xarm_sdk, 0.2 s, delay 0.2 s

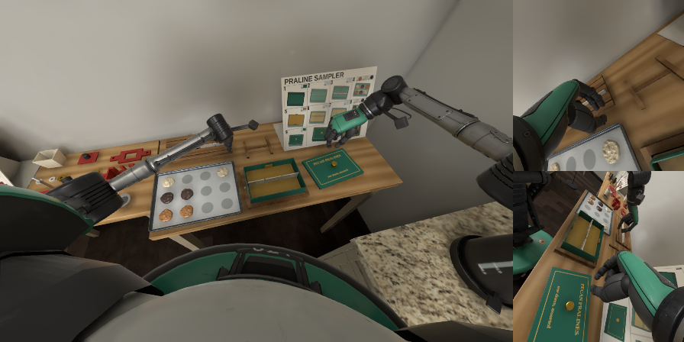R 533 -209 150, 0 -1 -100, -18 98 -1, 4, tips 15 34 125, 16 61 126, 6 44 74, -10 40 66, -21 39 59. L 529 190 87, 2 1 -100, -92 -38 -2, 15, tips 15 -32 124, 24 -62 125, 6 -62 125, -10 -41 66, -22 -39 59. Base. Head 8 56. Camera 73 10 611, 55 8 -83, 14 -99 0
right.set_servo_cartesian([532.7, -208.6, 150.2, -179.6, -0.3, -169.7])
right.set_gripper_position(34)
right.move_thumb(14.9, 33.6, 124.7)
right.move_index(16.1, 61.2, 125.7)
right.move_middle(6.5, 43.7, 74.5)
right.move_ring(-9.7, 40.3, 65.7)
right.move_little(-21.2, 39.3, 59.2)
left.set_servo_cartesian([528.9, 189.9, 87.5, -178.8, 0.1, -67.4])
left.set_gripper_position(134)
left.move_thumb(15.1, -32.0, 124.2)
left.move_index(23.9, -62.2, 125.2)
left.move_middle(6.2, -62.1, 125.3)
left.move_ring(-9.8, -40.6, 66.0)
left.move_little(-21.6, -39.4, 59.2)
base.move(0.0, 0.0, 0.0)
head.move(7.9, 55.6)

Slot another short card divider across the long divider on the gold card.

right.set_servo_cartesian([532.7, -208.7, 150.2, -179.6, -0.3, -169.7])
right.set_gripper_position(37)
right.move_index(16.0, 61.3, 125.7)
right.move_middle(5.7, 43.5, 73.9)
right.move_ring(-9.8, 40.5, 65.7)
right.move_little(-20.9, 39.2, 59.2)
left.set_servo_cartesian([571.5, 272.5, 79.1, -180.1, 0.2, -68.9])
left.set_gripper_position(138)
left.move_thumb(15.2, -32.0, 124.2)
left.move_index(23.9, -62.3, 125.2)
left.move_middle(6.2, -62.4, 125.3)
left.move_ring(-9.8, -40.7, 66.2)
left.move_little(-21.4, -39.3, 58.9)
base.move(0.0, 0.2, 0.0)
